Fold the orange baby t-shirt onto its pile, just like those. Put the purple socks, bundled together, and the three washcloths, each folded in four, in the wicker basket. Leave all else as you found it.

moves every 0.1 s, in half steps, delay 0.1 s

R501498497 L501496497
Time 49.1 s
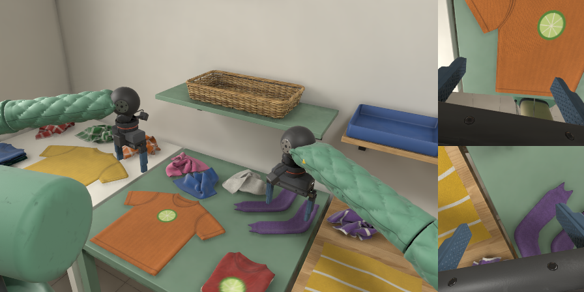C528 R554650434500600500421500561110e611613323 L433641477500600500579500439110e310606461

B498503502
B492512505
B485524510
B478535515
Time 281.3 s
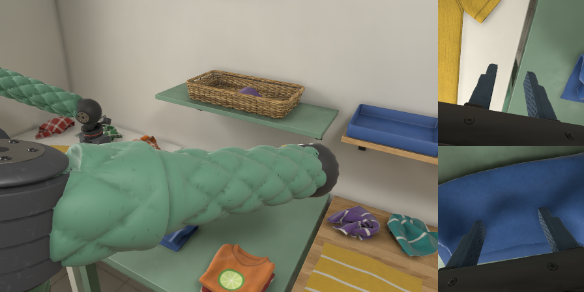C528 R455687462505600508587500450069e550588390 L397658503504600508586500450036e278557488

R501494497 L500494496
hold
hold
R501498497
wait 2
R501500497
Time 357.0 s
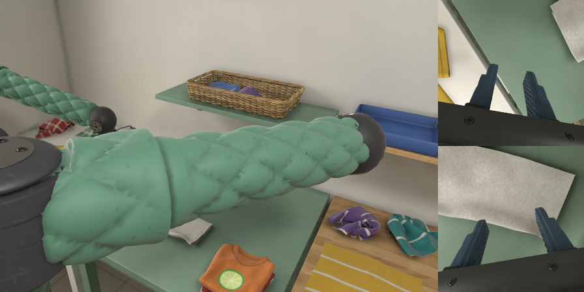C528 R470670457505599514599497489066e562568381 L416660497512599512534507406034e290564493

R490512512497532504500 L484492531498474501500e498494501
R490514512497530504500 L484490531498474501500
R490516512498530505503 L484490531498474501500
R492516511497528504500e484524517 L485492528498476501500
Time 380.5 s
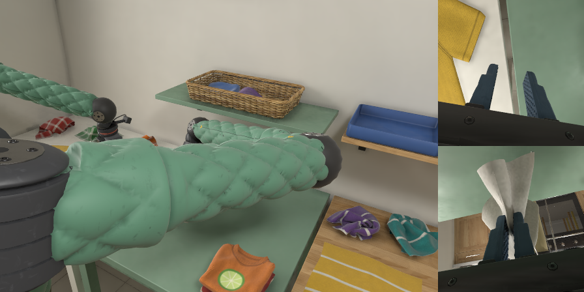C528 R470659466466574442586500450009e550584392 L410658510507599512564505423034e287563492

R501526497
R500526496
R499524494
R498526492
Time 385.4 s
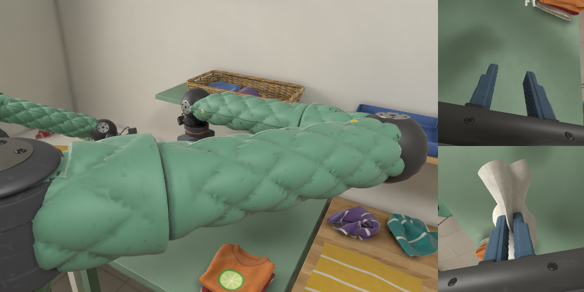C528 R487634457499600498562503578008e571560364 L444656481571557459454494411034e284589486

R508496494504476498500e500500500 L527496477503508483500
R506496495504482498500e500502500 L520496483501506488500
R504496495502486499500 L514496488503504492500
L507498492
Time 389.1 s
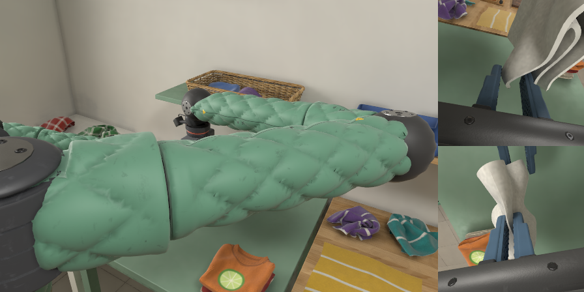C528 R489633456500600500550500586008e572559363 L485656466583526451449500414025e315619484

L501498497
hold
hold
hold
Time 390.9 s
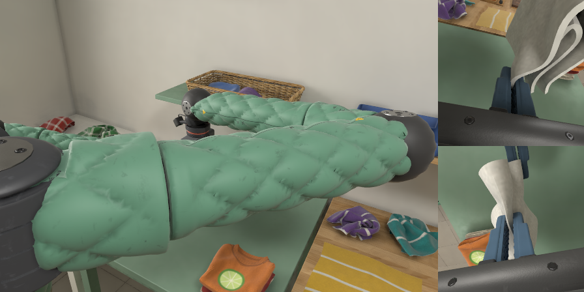C528 R489633456500600500550500586008e572559363 L485656466583526451449500414003e315619484

hold
hold
hold
hold
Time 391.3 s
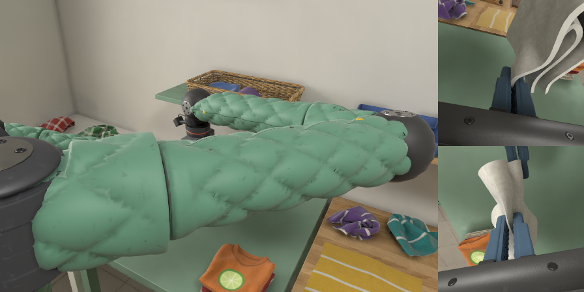C528 R489633456500600500550500586008e572559363 L485656466583526451449500414003e315619484

hold
hold
hold
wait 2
R500486500 L500486500
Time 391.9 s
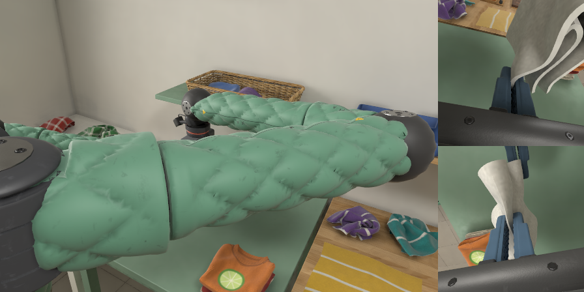C528 R489633456500600500550500586008e572559363 L485656466583526451449500414003e315619484

R501474502 L501474502
R503460501 L502460504
R504448503 L502448504e510476515
R503436505 L505436504e510468520
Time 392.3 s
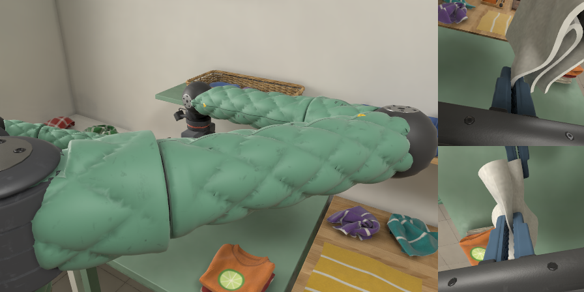C528 R489626457500600500550500586008e572556363 L485648467583526451449500414003e314615487

R504430507 L505430506e513466520
R505426509 L506424508e512466519
R505426509 L505426509e511466517
R504424507 L505424509e511466517
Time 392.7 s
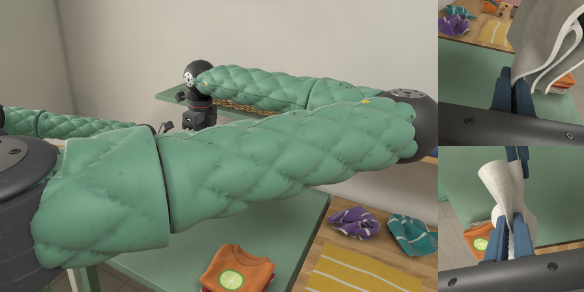C528 R490611459500600500550500586008e572548363 L487634469583526451449500414003e315606491

R505424506 L504426507e513468516
R505426506 L505426506e513468516
R504424507 L505424506e514468515
R503434505 L505432506e515472512
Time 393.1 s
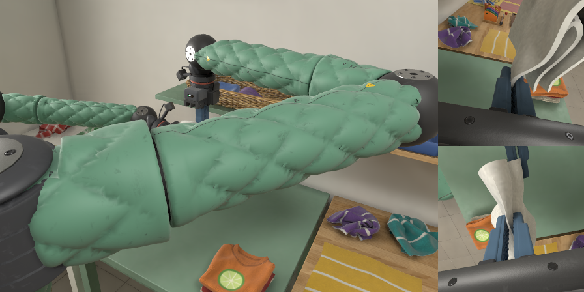C528 R491597461500600500550500586008e571543363 L488620471583526451450500414003e315599494

R503444505 L505442504e512478510
R502456504 L504454503e513486507
R503468501 L501470502
R502482499 L500482500
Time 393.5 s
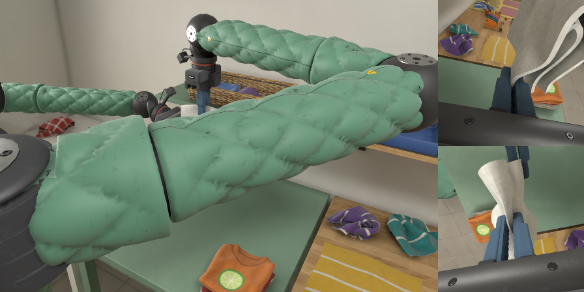C528 R492587462500600500551500586008e571537363 L489609472583526451449500414003e316591496

R499494498
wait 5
R498496496
hold
hold
hold
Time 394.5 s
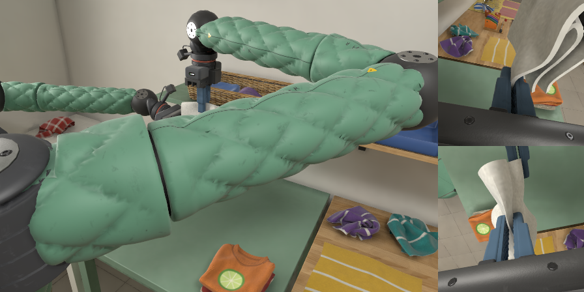C528 R492586462500600500550500586008e570536363 L489608472583526451449500414003e316591497

hold
R499498498500500500532
hold
hold
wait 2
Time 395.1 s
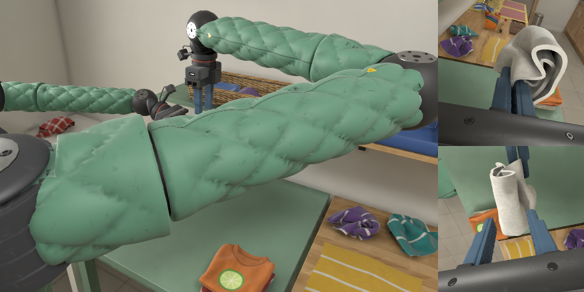C528 R492586462500600500551500586040e570536363 L489608472583526451449500414003e316591497

hold
hold
hold
hold
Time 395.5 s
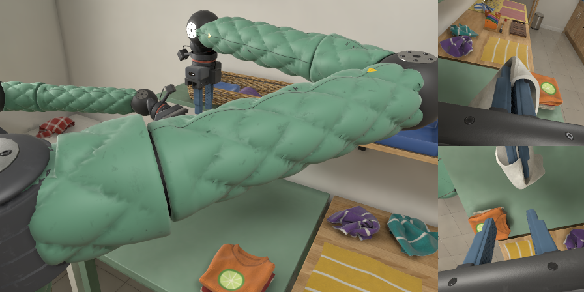C528 R492586462500600500550500586040e570536363 L489608472583526451449500414003e316591497

R505488493503500501500 L496494500502500504500
R512480489504500503500 L489492505504500507500
R521470485503500505500 L485488510507498510500
R528466481504500507500 L480488513509498513500
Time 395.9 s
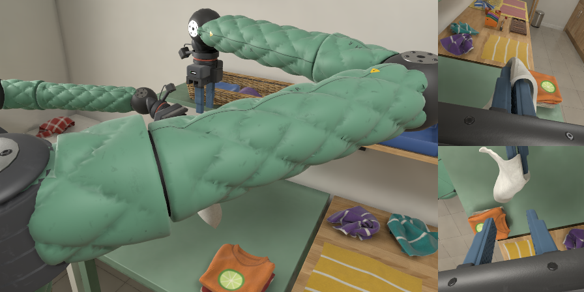C528 R494584462499600501550499586040e571536361 L488608473583529451449500414003e316588497

R537470476507500510500 L476486515512500519500
R542482472508500512500 L476486515514502522500e506426515
R544498471506500512500 L480486513515500524500
R544514473506500512500 L481488512514500527500
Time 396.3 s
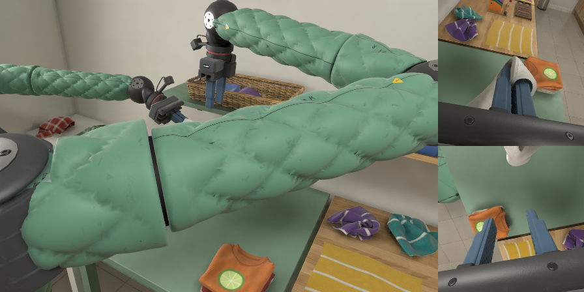C528 R502579456491599506550499586040e577539347 L482605477578544455450501414003e313570500

R544526473507500514500 L480490514515500528500
R543534474509500513500 L480490514516500528500
R540542473509500513500e515536441 L481488512516500528500
R540548473507500514500 L482488509516500528500
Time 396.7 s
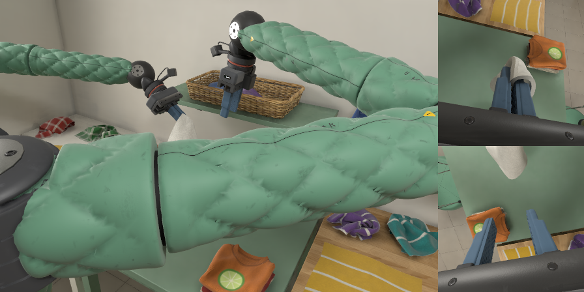C528 R512585451481598512550499586040e581546332 L479604480567563461450500413003e316554502

R537550476507500514500 L484490508516500528500e539434505
R532550479508500512500 L486492507516500528500e540438504
R525548483507500510500 L487490509516500528500
R520548487505500511500 L488490508516500528500
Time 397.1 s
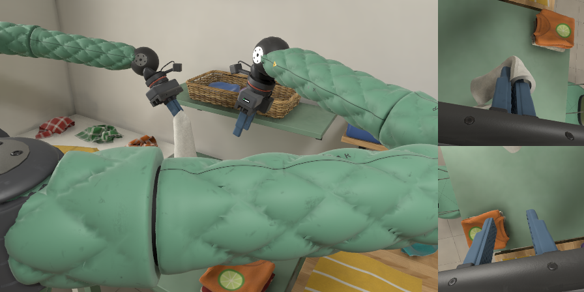C528 R520597446472594517550499586040e583554319 L476602482553579470450500413003e322540502

R519548488505500509500 L488492506515500526500
R520550490505500509500 L488492506515500526500
R518552491506500508500 L488492506515500526500
R516554492506500508500 L489492505515500524500e555456497
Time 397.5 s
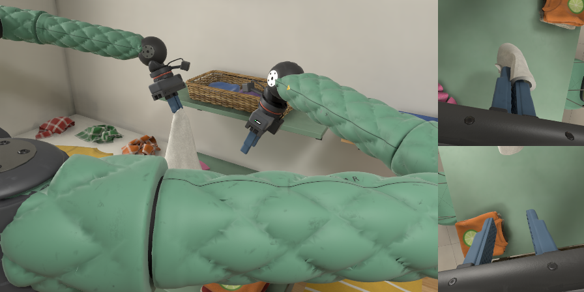C528 R524608444465592520550500586040e583560312 L474601484536591479450500413003e329530501

R516556492504500507500 L489494505515500524500
R512558494504500507500 L491492505515500524500
R512560496505500506500 L491492505514500527500
R510562497505500504500e498524501 L492492502514500527500
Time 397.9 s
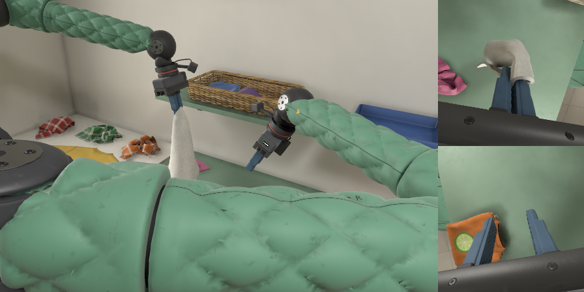C528 R528621443460589523550500587040e583566307 L473600485519598489450500414003e339521500

R506556499502500504500e498520510 L493494504514500522500
R503550501502500504500e498520514 L493496504512500519500
R501536502e498518514 L494496501509500513500
R500524500501500502500 L495496498505500511500
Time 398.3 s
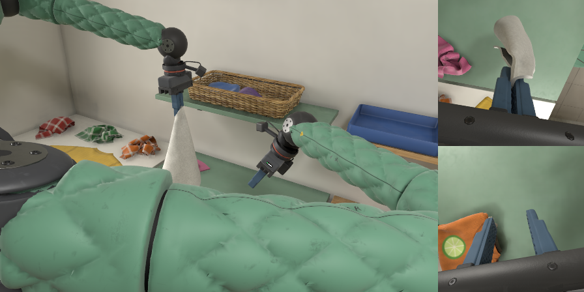C528 R530632443457587525550500587040e583568307 L472600486505600498450500414003e345515499

R497510499
R497502499
hold
hold
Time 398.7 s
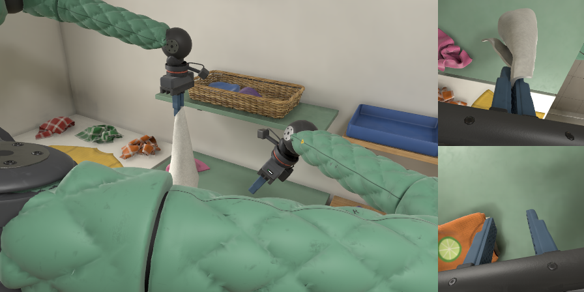C528 R531636443457587525550500587040e582569307 L472599486500600500450500414003e348514498

hold
hold
R496496500 L497498499
L496498500
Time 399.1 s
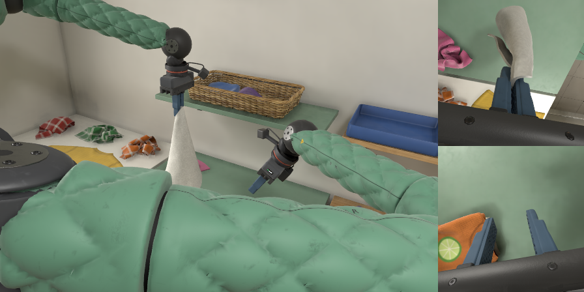C528 R531636443457587525550500587040e582569307 L472599486500600500450500414003e348514498

hold
hold
hold
hold
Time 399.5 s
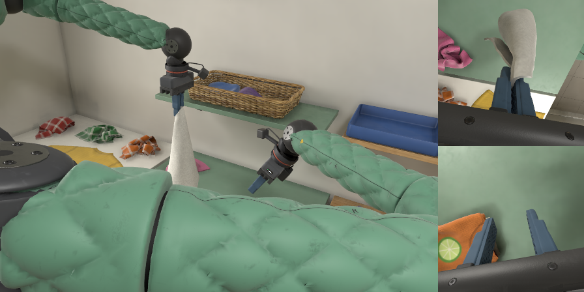C528 R530636444457587525550500587040e582569307 L471600486500600500450500414003e348514498

hold
hold
hold
hold
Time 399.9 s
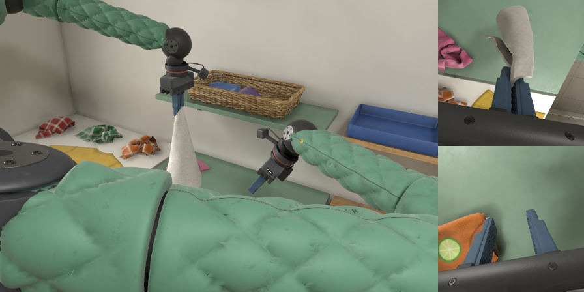C528 R530636443457587525550500587040e582569307 L471600486500600500450500414003e348514498

hold
hold
hold
hold
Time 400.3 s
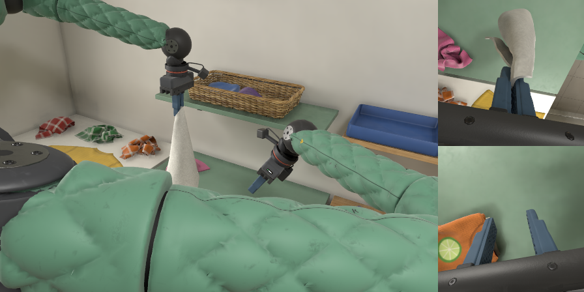C528 R530636444457587525550500587040e582569307 L471600486500600500450500414003e348514498

hold
hold
hold
hold
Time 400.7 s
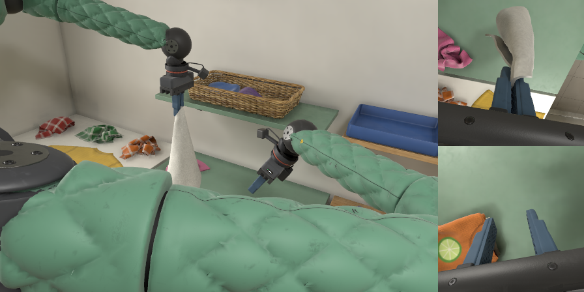C528 R530636443457587525550500587040e582569307 L471600486500600500450500414003e348514498

hold
hold
hold
hold
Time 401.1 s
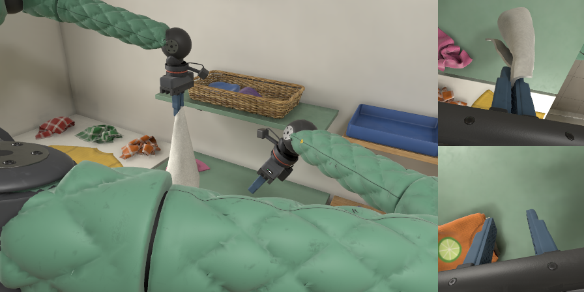C528 R530636443457587525550500587040e582569307 L471600486500600500450500414003e348514498

hold
hold
hold
hold
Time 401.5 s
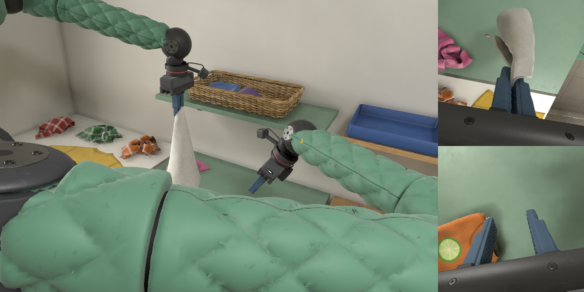C528 R530636443457587525550500587040e582569307 L471600486500600500450500414003e348514498

hold
L497496499503504501500
L496496500506508504500
L495498498508514507500
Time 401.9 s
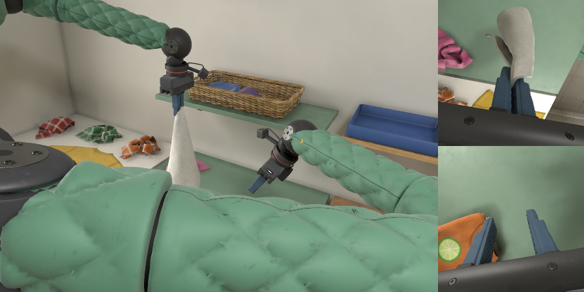C528 R530636444457587525550500587040e582569307 L471600486500600501449500414003e348513498

R497496499 L493498499511520508500e533490494
L493498499513526512500
L493496499513528512500
L491496500513528512500
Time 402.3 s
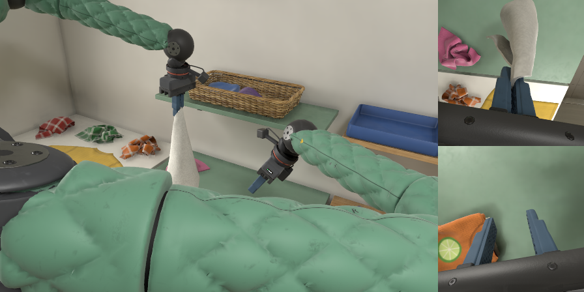C528 R530636443457587525550500587040e582569307 L471600486493599510435503424003e353509496

L491496500514528511500
L492496502514528511500
L494498501513528512500
L493498499510528511500e529492494
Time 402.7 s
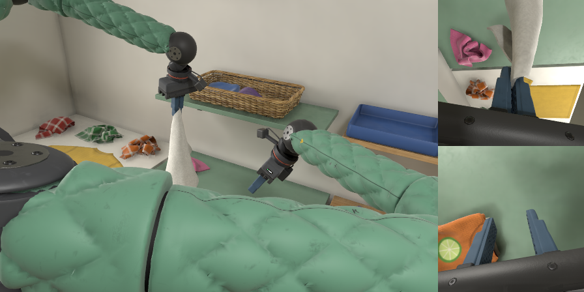C528 R530636444457587525550500587040e582569307 L470599487489597520422504437003e356507495

L494498496512528510500
L493496499511526508500
L493496499510526506500
L495496498510526506500
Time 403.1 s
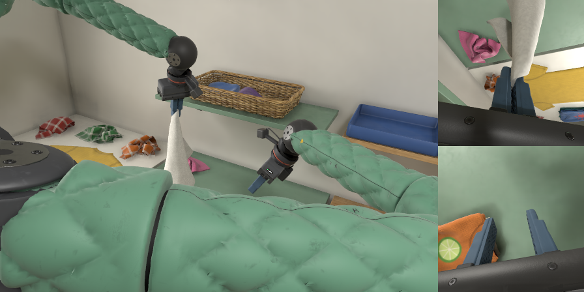C528 R530636443457587525550500587040e582569307 L469600487487594531410502457003e359503493

L494498496510526506500
L495498498509526504500
L496496497509526504500e512496496
L495496496509526504500
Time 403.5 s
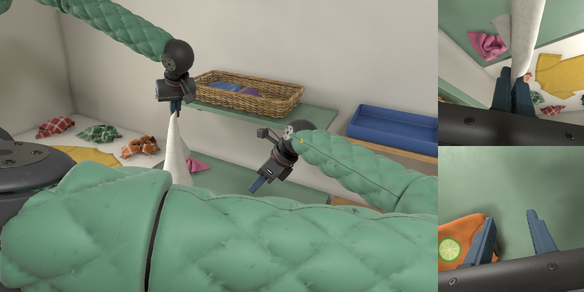C528 R530636444457587525550500587040e582569307 L468600487490591540403501475003e359501492

L495496496510526502500
L495498496510526502500
L494498496510524502500
L494498496512526501500
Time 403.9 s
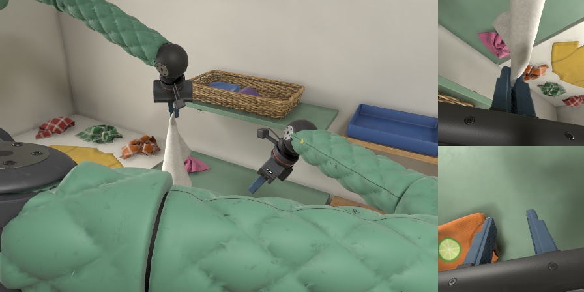C528 R530636443457587525550500587040e582569307 L468600486496588548400499494003e358499492

L495498496511526499500e501496497
L495496496513524498500
L495494496513524498500
L493498495513524498500
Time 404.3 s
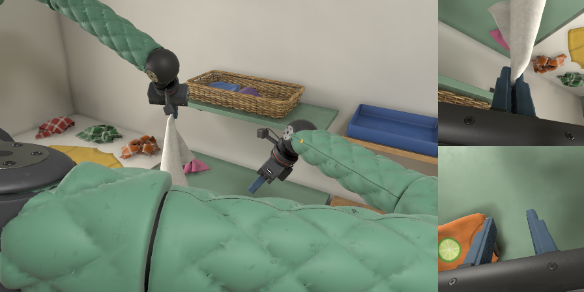C528 R530636444457587525550500587040e582570307 L468599485506583555401499512003e356497491

L494498496514524497500
L495498496515526494500
L495498494515526494500
L495498494517524494500
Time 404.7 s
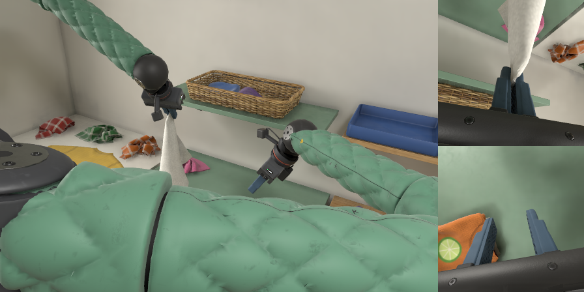C528 R530636444457587525550500587040e582570308 L467600485519577561405500530003e352497491

L495496494516522492500
L495496494516522492500
L494498496514518493500
L495498496511514495500
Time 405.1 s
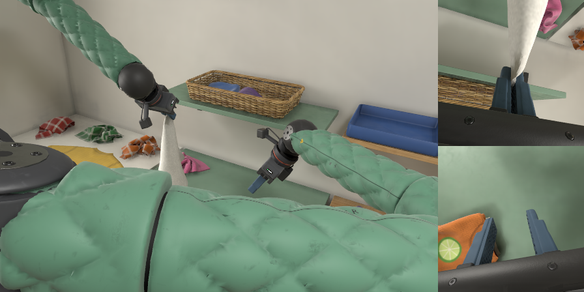C528 R530636444457587525550500587040e582570307 L467600484533568566411500545003e349498492

L496496497506510495500
hold
L496498497502502499500
hold
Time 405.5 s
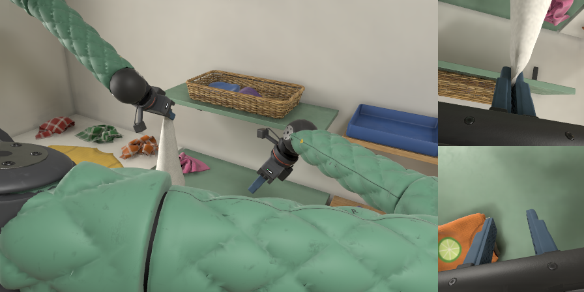C528 R530636444457587525550500587040e582570307 L467599483539564566413500550003e347499492

hold
hold
hold
hold
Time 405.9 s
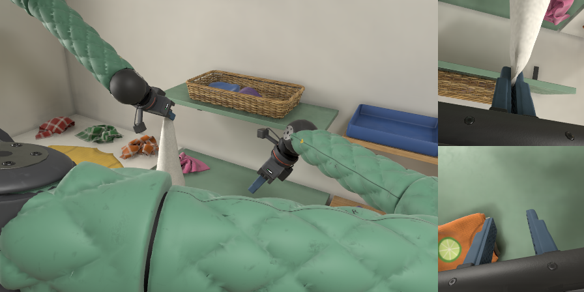C528 R530636444457587525550500587040e582570307 L467600483539564567414500550003e347499492

hold
hold
hold
hold
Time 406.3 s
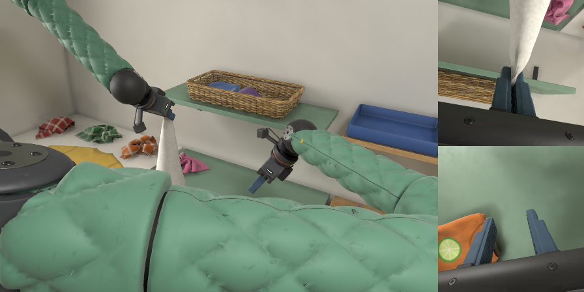C528 R530636444457587525550500587040e582570307 L467600483539564567414500550003e347499492

hold
hold
hold
hold
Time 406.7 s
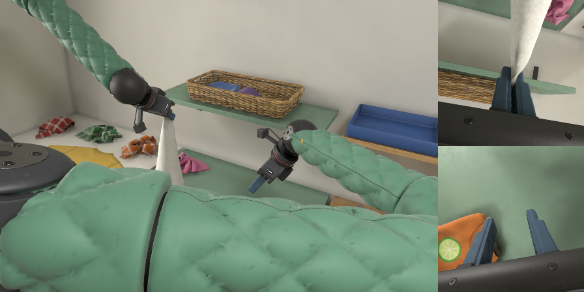C528 R530636444457587525550500587040e582570307 L467600483539564567414500550003e347499492

hold
hold
hold
hold
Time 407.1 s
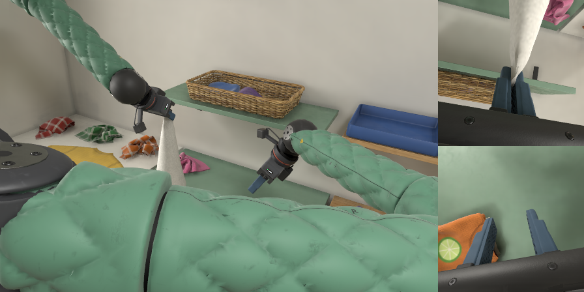C528 R530636444457587525550500587040e582570307 L467600483539564567414500550003e347499492

hold
hold
hold
hold
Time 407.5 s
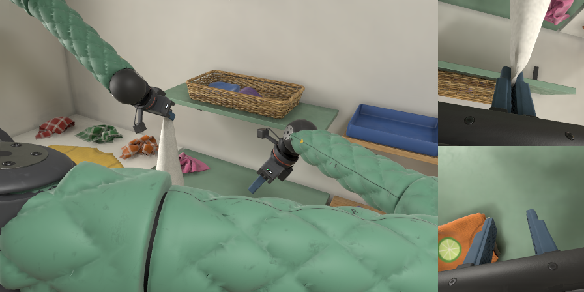C528 R530636444457587525550500587040e582570307 L467600483539564567414500550003e347499492

hold
hold
hold
hold
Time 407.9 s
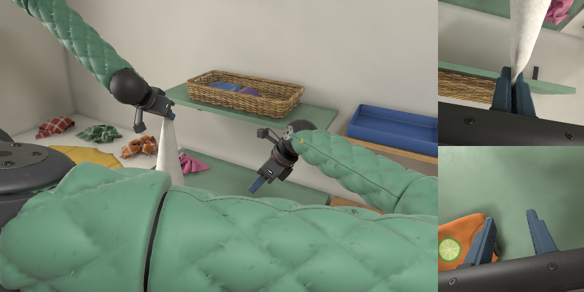C528 R530636444457587525550500587040e582570307 L467600483539564567414500550003e347499492

hold
hold
hold
hold
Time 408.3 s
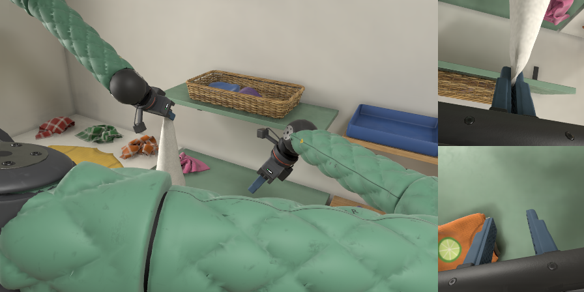C528 R530636444457587525550500587040e582570307 L467600483539564567414500550003e347499492

hold
hold
hold
hold
